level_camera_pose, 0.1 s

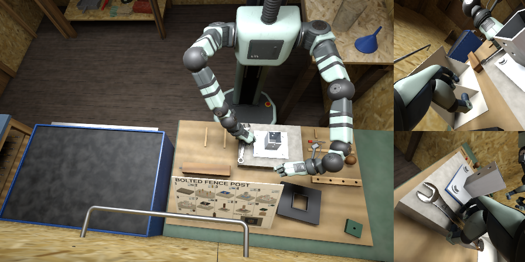R 141 1064 383, -7 100 -6, 95 4 -31, 20, tips 14 17 90, 14 62 92, 5 36 62, -8 34 56. L 269 975 211, -34 94 -2, 94 34 6, 19, tips 14 -17 91, 14 -62 92, 5 -36 62, -8 -34 55. Base. Camera 1136, -8 92 39, 100 9 0
R535766346493600494595504469020t500500500i500500500m500500500r500500500 L567744303466594498594534506019t500500500i500500500m500500500r500500500 B500500500

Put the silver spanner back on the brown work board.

R535760345495600493595503468020 L572739307467594498594533506019m500499499
